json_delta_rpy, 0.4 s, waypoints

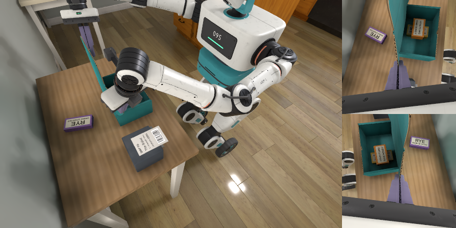R 622 -248 179, 14 40 -91, 95 -32 0, 2. L 626 91 171, 12 -41 -90, -96 -29 0, 2. Base. Camera 688 490 644, -33 -50 -80, -85 53 2

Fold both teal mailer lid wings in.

{"right": {"position": {"x": -9.1, "y": 1.8, "z": -1.0}, "rotation": {"roll": 0.0, "pitch": 0.0, "yaw": -8.4}, "grip": 0.00}, "left": {"position": {"x": -8.3, "y": -2.6, "z": -0.1}, "rotation": {"roll": 0.0, "pitch": -0.1, "yaw": 8.5}, "grip": 0.01}}
